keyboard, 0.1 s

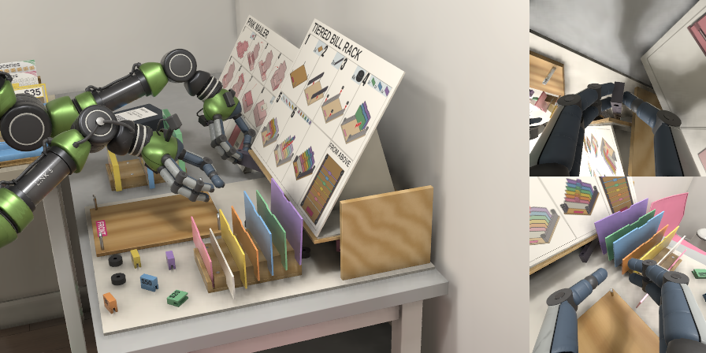R -129 578 1260, 78 48 -40, -42 -6 -90, 29, tips 0 -23 145, 12 22 146, -12 23 146. L -86 629 1531, 32 80 -52, 77 10 63, 7, tips 0 13 144, 12 -12 146, -12 -11 146. Base. Camera 691, -2 41 91, 100 5 0

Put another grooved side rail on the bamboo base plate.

R> d18 f12 w11 L> x7
